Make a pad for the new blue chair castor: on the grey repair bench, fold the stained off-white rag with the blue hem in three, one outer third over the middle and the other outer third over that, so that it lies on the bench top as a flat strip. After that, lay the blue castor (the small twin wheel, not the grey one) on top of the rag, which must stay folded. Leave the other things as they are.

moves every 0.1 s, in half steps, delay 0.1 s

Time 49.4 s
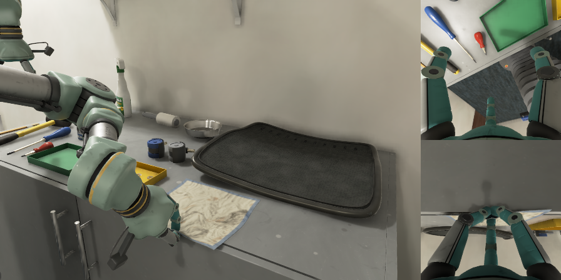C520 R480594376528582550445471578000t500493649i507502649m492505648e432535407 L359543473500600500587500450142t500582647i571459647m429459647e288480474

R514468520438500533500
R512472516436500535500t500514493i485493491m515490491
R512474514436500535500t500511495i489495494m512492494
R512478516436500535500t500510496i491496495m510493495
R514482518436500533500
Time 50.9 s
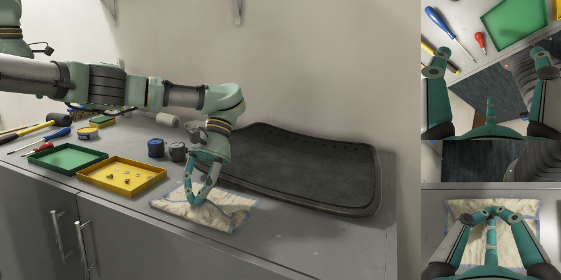C520 R493587397471581449445530578000t500494649i507503649m492506649e444527403 L359543473500600500587500450142t500582647i571459647m429459647e288480474

R516504530522500488500t500511494i488494493m513491492
R508498516514500492500t500509495i490496495m510492494
hold
hold
hold
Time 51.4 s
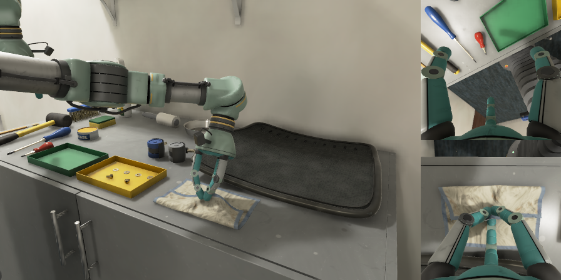C520 R497589404478589460447523582000t500494649i507503649m492506649e444526403 L359543473500600500587500450142t500582647i571459647m429459647e288480474

hold
hold
R496498496
R494498494
hold
R496498496
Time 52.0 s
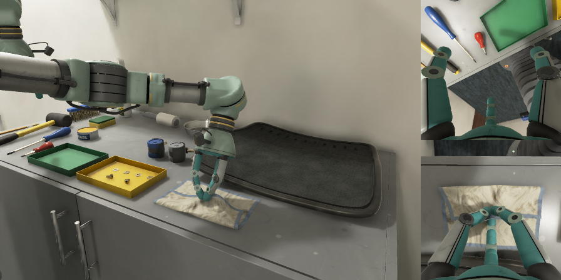C520 R496589404478589461447523582000t500494649i507503649m492506649e443526404 L359543473500600500587500450142t500582647i571459647m429459647e288480474

hold
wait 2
R498494498t500505497i494498496m507495496
R500492500t500487500i509507500m491504499
R500492502t500467500i526517499m474513498
R500492504t500466499i531520499m469517498
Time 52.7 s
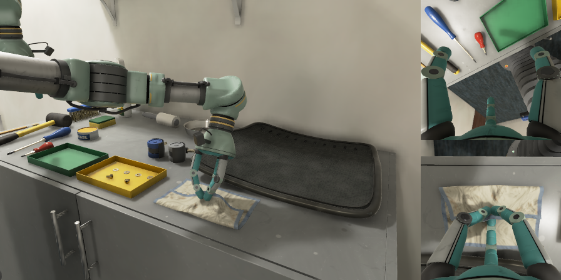C520 R496589404478589461447523582002t500492648i508503648m492506648e443526404 L359543473500600500587500450142t500582647i571459647m429459647e288480474

R500490504t500474498
R502488504502500498500t500487498
R502482502510500494500i506503499
R500474500520502488500
R496460498530510478500
